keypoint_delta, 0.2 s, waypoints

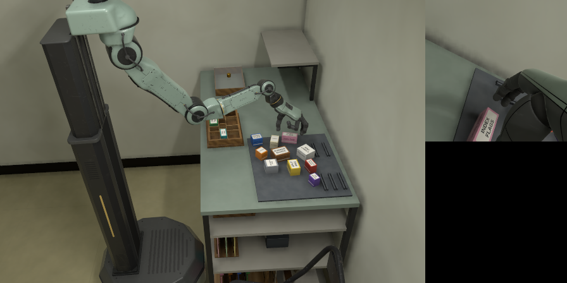R 317 1097 1491, 0 100 0, 97 0 -25, 92, tips 20 0 149, 31 112 150, 8 112 150, -14 48 80. Base. Camera 1178, -3 61 79, 100 5 0

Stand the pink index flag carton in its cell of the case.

R500514500507500498493500502t499504500i500496500m500495500r500500500 B500500500
